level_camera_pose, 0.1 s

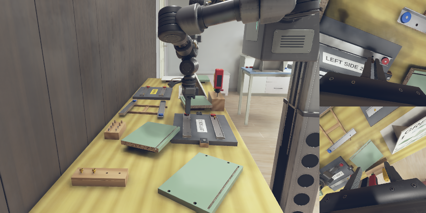R 194 105 1337, 0 100 0, 41 0 91, 64. L 133 337 1022, 0 100 0, -2 0 100, 10. Base. Camera 396, 0 30 96, 100 0 0
R548526584500600500541500591064 L533584505500600500498500600010 B500500500

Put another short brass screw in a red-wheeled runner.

L533586506500600500498500600007
